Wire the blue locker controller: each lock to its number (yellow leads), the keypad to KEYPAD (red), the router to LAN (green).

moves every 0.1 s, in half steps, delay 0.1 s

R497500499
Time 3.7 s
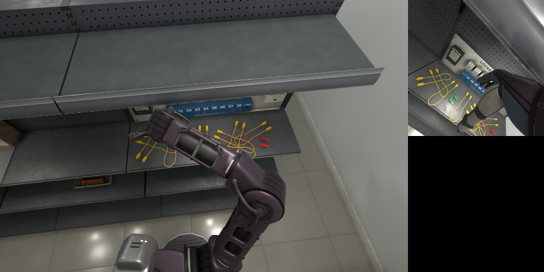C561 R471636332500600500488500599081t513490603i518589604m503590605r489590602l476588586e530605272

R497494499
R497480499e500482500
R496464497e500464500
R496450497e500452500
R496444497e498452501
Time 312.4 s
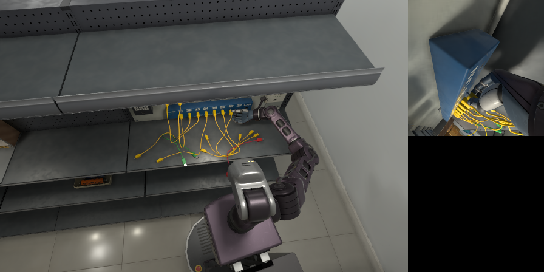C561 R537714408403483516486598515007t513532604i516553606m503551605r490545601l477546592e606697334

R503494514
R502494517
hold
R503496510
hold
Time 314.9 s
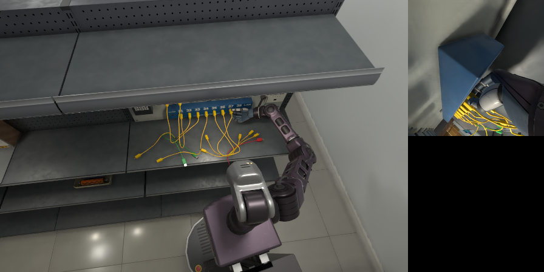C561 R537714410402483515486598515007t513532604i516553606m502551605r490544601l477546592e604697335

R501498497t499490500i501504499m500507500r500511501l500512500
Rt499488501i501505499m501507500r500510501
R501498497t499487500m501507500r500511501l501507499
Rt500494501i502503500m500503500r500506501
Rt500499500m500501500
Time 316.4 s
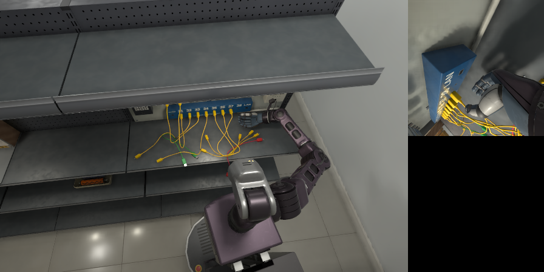C561 R548716402401493508495597524029t513519604i517561605m504560605r490561603l477563591e614693327

R526500480532468458500
R524500481534470457500
R523498479535470459500
R523496479533468460500
R520496478533466460500
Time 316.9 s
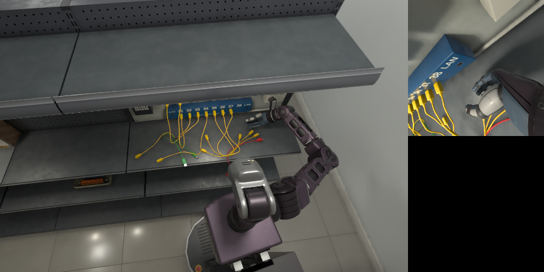C561 R556718396406530485517583554030t513518604i517561605m504561605r490561603l477563591e619686326

R520498478533466460500
R521498476534466462500
R520496474534466462500
R520496474534466462500
R520498474534466462500
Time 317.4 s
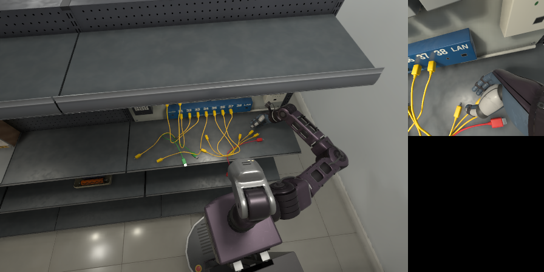C561 R562718390429565474521555581030t513518604i517561605m504561605r490561603l477563591e623680323

R521498471535466464500
R520498469534466466500
R520498469534466466500
R519500467536466465500
R519500467536466465500
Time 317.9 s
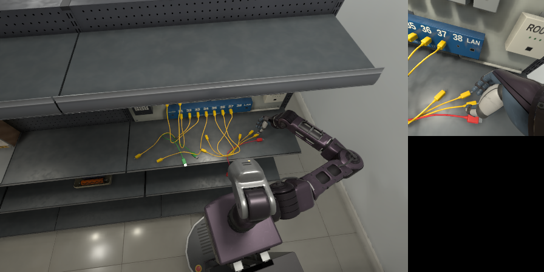C561 R569719384460590482506522597030t513518604i517561605m504561605r490561603l477563591e629671317

R517502468532470470500
R513504473527474475500
R510508479521480480500
R506506486515486485500
R504508491507492492500
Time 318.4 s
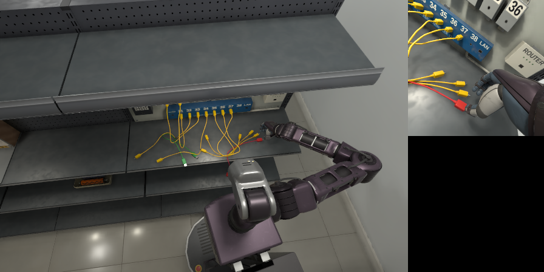C561 R575720378487599501484496599030t513518604i517561605m504561605r490561603l477563591e633660310

R502506495
R499506498
R497504499500500500500
hold
hold
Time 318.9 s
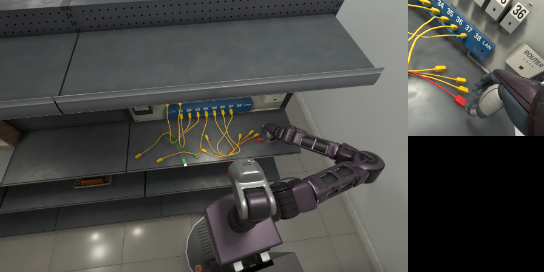C561 R576721376490599504480494598030t513518604i517561605m504561605r490561603l477563591e633658309

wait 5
R498500501
hold
hold
hold
R493512499502502499500t500503500i500499500m500499500r500498500l500498500
R488524499t501509498i500496499m500498499
R486532498500502500500t500503500i500499500m500499500
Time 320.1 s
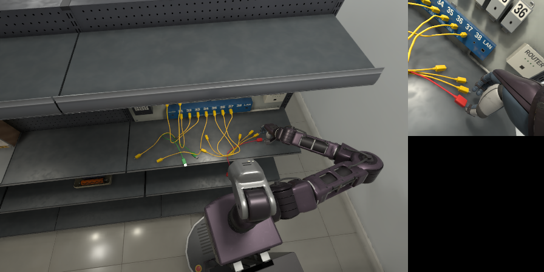C561 R575724377490599505481493598026t513521604i517560605m504560605r490560603l477562591e633661310

R486532498500502500500t500508498i500496499m500497499
R487530498t499496501i500500501m500499501
R490526498502502499500
R493522499
R494518501
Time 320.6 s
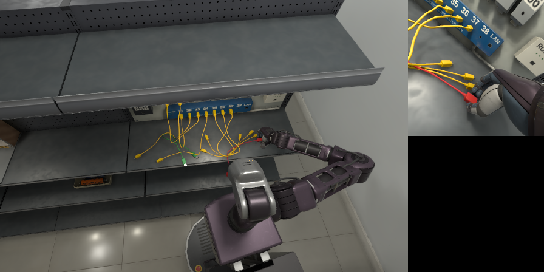C561 R573731376490599506482493598024t512522604i517558606m504558606r490559603l477561591e632666312

R496512500
Rt500505500i500494500m500494500r500494500l500495500
R498506501
R497506504i500493499m500494499r500494500l500495500
Rt501505500i500493500m500494500r500494499l500495500
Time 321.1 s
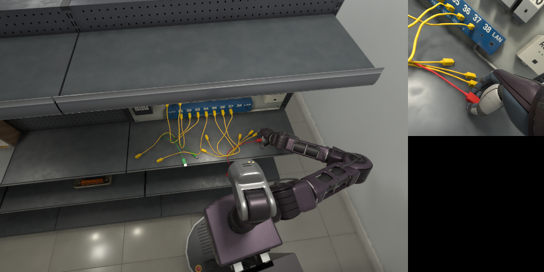C561 R572732376490599506482493598017t512523605i517553606m504553606r490553603l477556592e631668312

R497508506t501506500i500494500m500494500r500494500l500495500
Rt501501500i501500500m500497500r500494500l500495500
R497508504t501509497i500497498m500499498r500495500l500493500
Rt502516495i500494497m500498498
Rt502522493i499491497m500497498
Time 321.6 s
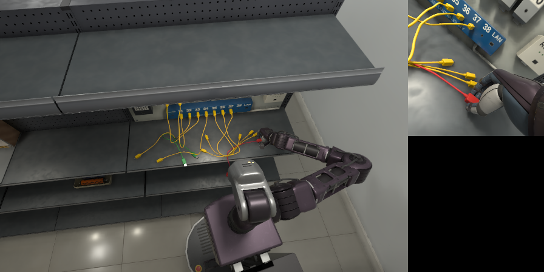C561 R572732377491599506482493598014t513523604i518550605m503550605r490546603l476548592e631668312

Rt502520494m500496498r500497499
Rt501519494i499490496
Rr500496498
R499502503t502526490i500485494m501493497r501495498
R504496503499500498500t502528488i500484494
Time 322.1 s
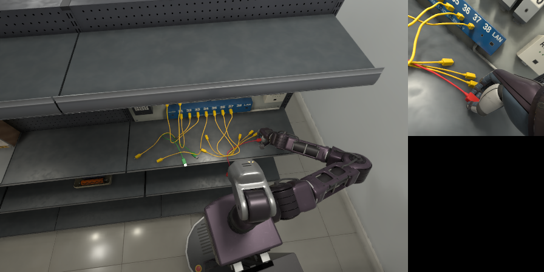C561 R573732377490599506482493598013t513525604i517550605m503550605r489545602l476546592e631668312

R511486503498500496500t502529487i499483493m500492497
R520472503499500494500m500492497
R528458501502500490500
R534450500505498488500i501482493
R539446498511496487500
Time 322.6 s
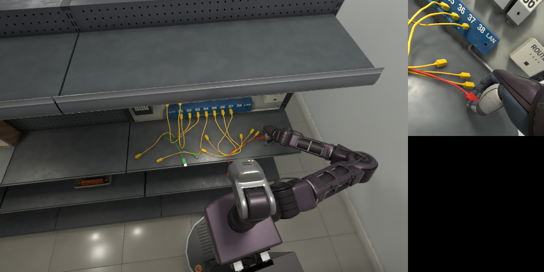C561 R578726378496600506482494598012t514526604i515551605m503549605r490544602l476546592e632663311

R542446498519494485500e508434464
R544446498527494486500t500528488i501481492e508434455
R543446496532494488500
R544446493532492488500
R539446493531490491500t499529487i497483493
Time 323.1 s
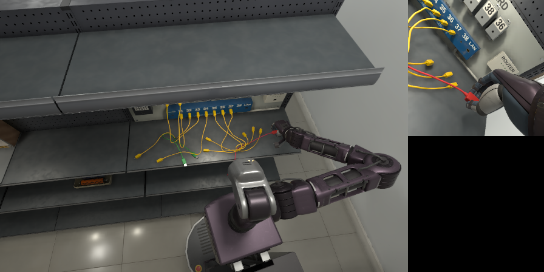C561 R590711378507596529475474593012t514525604i521550605m504550605r490546603l476546592e634645299

R537444494531490491500
R537442494530490493500
R536442495529490494500t499522492i496488495m500494497
R536440495527490495500t499521492r500495498
R532442497525492496500
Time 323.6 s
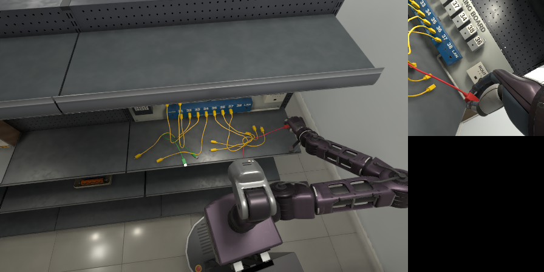C561 R600696377508585553465453581013t513525604i518550605m503550605r490546603l476546592e635640283

R526448498521492496500
R520460499519494497500
R513470500514496497500t500524491i500486495
R509480500508496498500t500527489i499485494m500493497r501495498
Rt501530488i499483493
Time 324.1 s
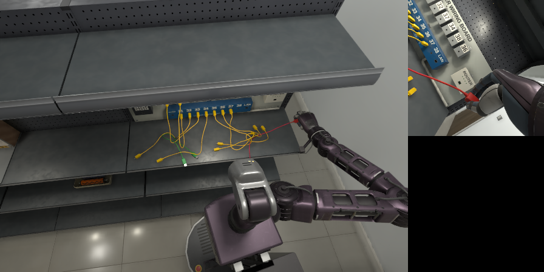C561 R606687377507576565459443571012t513524604i518550606m503549605r489545602l476546592e635644274

R498498501500500500500
hold
Rt500529487
hold
hold
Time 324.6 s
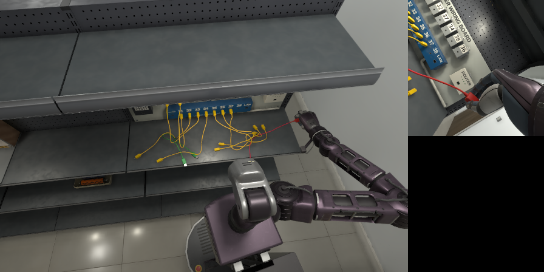C561 R606687377507576565459443571012t513525605i518550606m503549605r489545602l476546592e635644274

hold
hold
hold
hold
hold
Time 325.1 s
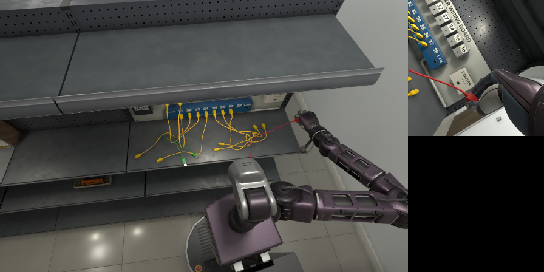C561 R606687377507576565459443571012t513525604i518550606m503549605r489545603l476546592e635644274

hold
hold
hold
hold
hold
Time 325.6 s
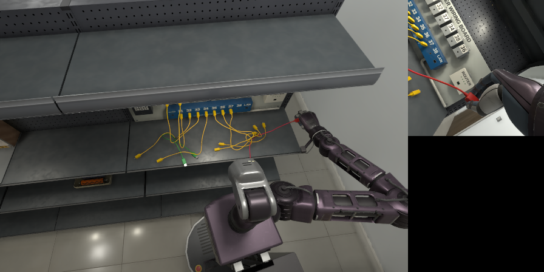C561 R606687377507576565459443571012t513525604i518550606m503549605r489545603l476546592e635644274

hold
hold
hold
Rt499529487m501492496r501494497
hold
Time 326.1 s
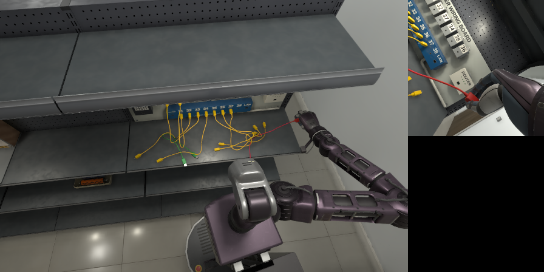C561 R606687377507576565459443571012t512525604i518550606m503549605r489545602l476546592e635644274

hold
hold
hold
R502492499503500501500
R507482496505500502500
R517472493510500502500
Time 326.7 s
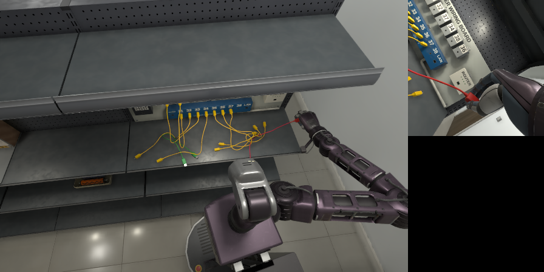C561 R606686377506575565460442571012t512525604i518550606m503549605r489545602l476546592e635645272

R525462492513498502500
R533450490516498505500
R539442489519498506500
R540440486522498507500
R540440486522498507500
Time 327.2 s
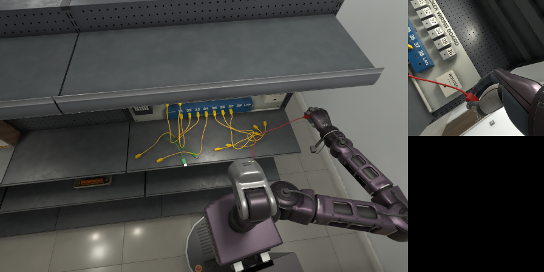C561 R613676375503568574461433563012t512525604i518550606m503549605r489545602l476546592e635651264

R542438485520500508500
R542438485520500508500
R541438483518500509500
R540440481519500510500
R539440480519502510500
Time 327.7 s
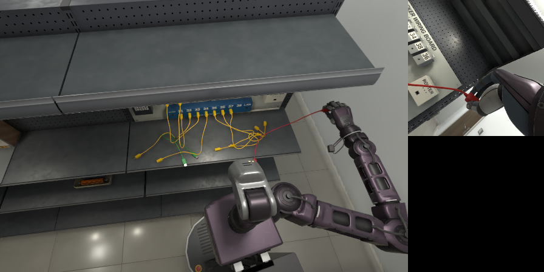C561 R624660371498554584466421550012t512525604i518550606m503549605r489545602l476546592e633660257

R539442480519502510500
R541442479517504511500
R541442479516506514500
R541442479516506514500
R543444478518508513500
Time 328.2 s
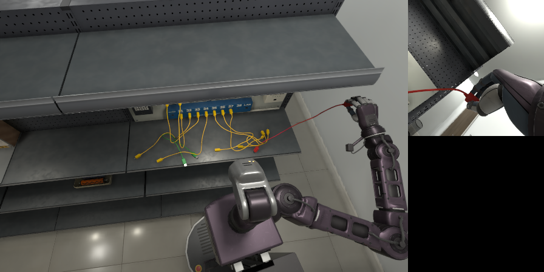C561 R635645366496540592476411538012t512525604i518550606m503549605r489545602l476546592e632666255

R543446478518510513500
R543446478516512514500
R537452481514512511500
R532460483512510510500
R523470488511508508500t499529488i499482492m501493497
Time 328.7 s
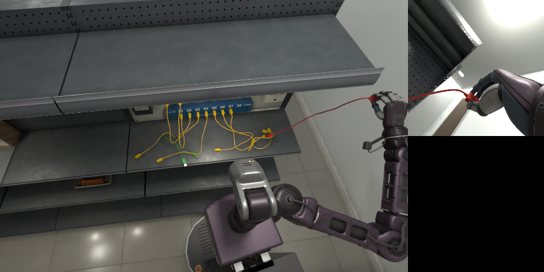C561 R647631360500526596489404526012t512525604i518550606m503549605r489545602l476546592e632667254

R516478492507506505500
R507488496
hold
Rt504531487i492486492r502491496
hold
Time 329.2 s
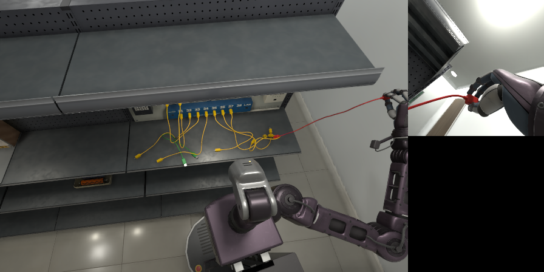C561 R651626358503521598494403522011t508523605i524544604m504550606r489547603l476546592e632668255

Rt507531487
Rt509531487i496487493r501492496
R495498503
R494498505
Rt509531487i492484492
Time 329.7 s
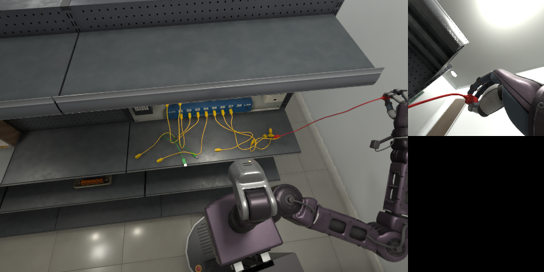C561 R651626358503521598494403521011t508523605i524544604m504550606r490547603l476546592e632668255

hold
Rt509532486i494484492r501494497
Ri497484492
Ri499485493r500498499
Ri501486494r499501500
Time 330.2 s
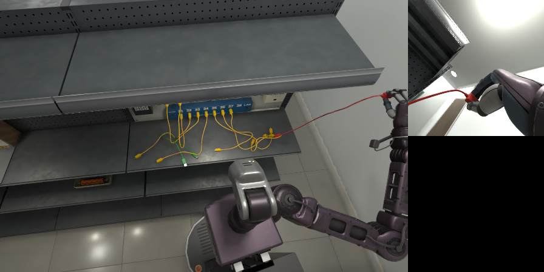C561 R651626358503521598494403522012t512524605i515549605m504549605r491542600l476546592e632668255

hold
Rt503529487i500482492m500492496
Rt503527488i502482493
hold
hold
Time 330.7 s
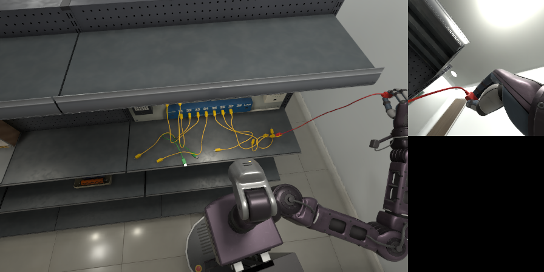C561 R651626358503521598494403522012t515526604i514551605m504550605r490543600l476546592e632668255

Rt501527488i499480491
hold
Ri496479490
Rt504529488i492480490m500488495
Rm500486493
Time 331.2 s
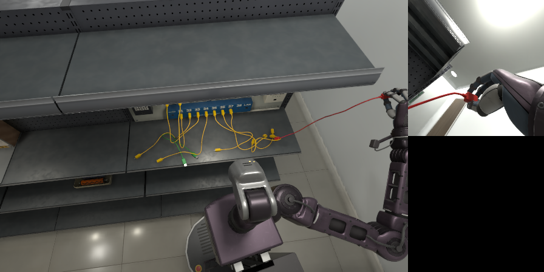C561 R651626358503521598494403522012t511526604i524547605m504553606r490544600l476546592e632668255

Rt508528489i498484493m500487494
hold
hold
hold
hold
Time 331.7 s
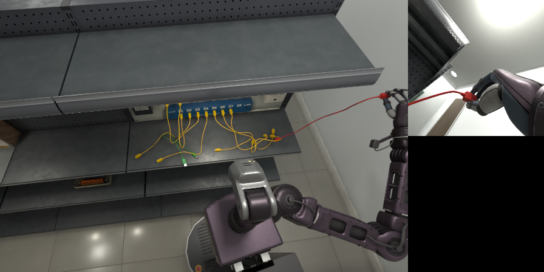C561 R651626358503521598494403522012t513525605i518549605m503550605r490543600l476546592e632668255

Rt503529487i498482492m501491496
hold
hold
hold
hold
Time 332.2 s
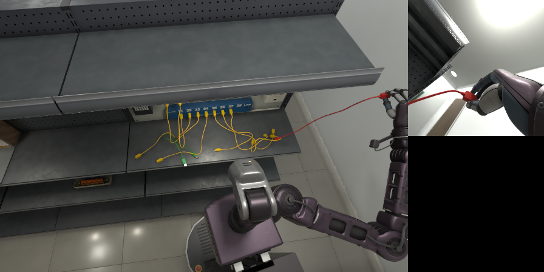C561 R651626358503521598494403522012t513526605i518549605m503550605r490543600l476546592e632668255

hold
hold
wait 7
Rt503528488
hold
hold
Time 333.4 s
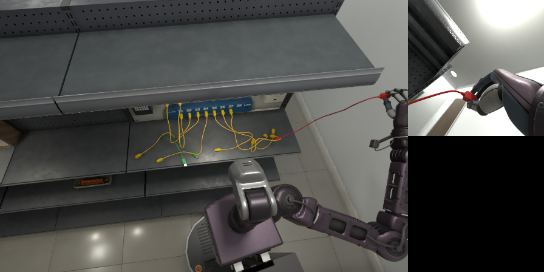C561 R651626358503521598494403522011t512526604i518549605m503550605r490543600l476546592e632668255

hold
hold
Rm501489495
hold
hold
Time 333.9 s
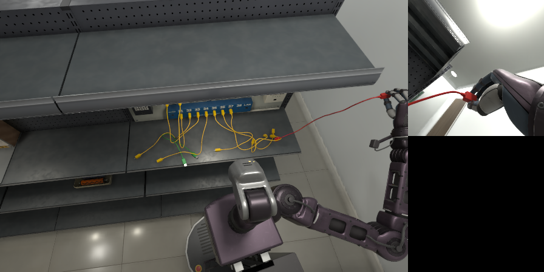C561 R651626358503521598494403522011t511526604i518549605m503551605r490543600l476546592e632668255

hold
hold
hold
Rt506527488
hold
hold
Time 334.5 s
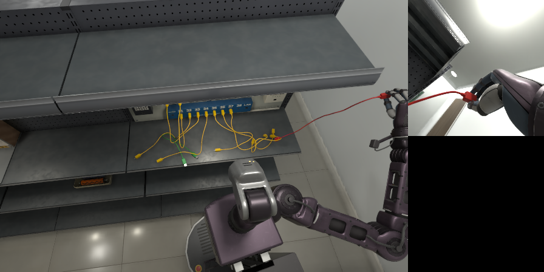C561 R651626358503521598494403522011t511526604i518549605m503551605r490543600l476546592e632668255

hold
hold
hold
hold
hold
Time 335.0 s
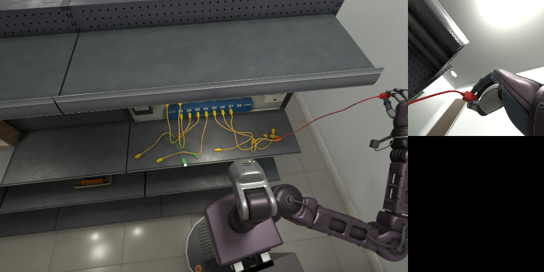C561 R651626358503521598494403522011t512526604i518550606m503550605r490543600l476546592e632668255

hold
hold
hold
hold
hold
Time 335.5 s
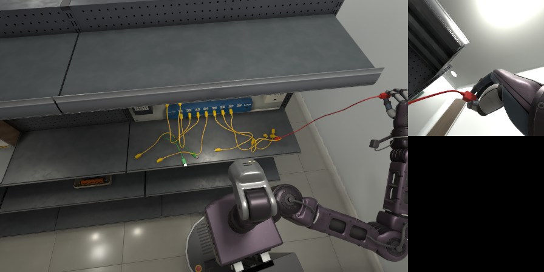C561 R651626358503521598494403522011t512526604i518550606m503550605r490543600l476546592e632668255

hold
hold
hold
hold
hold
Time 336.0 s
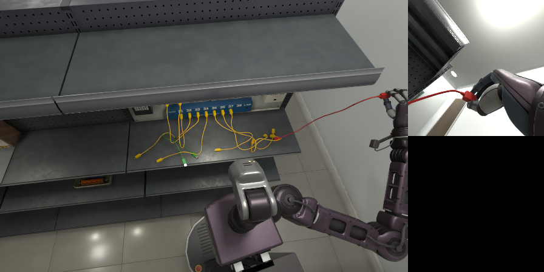C561 R651626358503521598494403522011t512526604i518550606m503550605r490543600l476546592e632668255

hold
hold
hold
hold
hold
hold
